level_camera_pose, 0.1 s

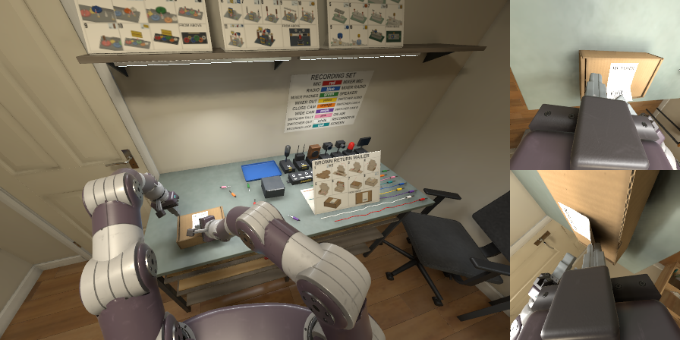R -253 693 428, -65 62 43, 22 70 -68, 0. L -360 660 484, 20 97 13, 96 -22 19, 0. Base. Head -4 40. Camera 793, 0 64 77, 100 0 0
R437673357435562543522570432000 L410665371520597513596478519000 B500500500 E500500

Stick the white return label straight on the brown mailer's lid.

R437674357435562543522570432000 L419668377523596516594474521000
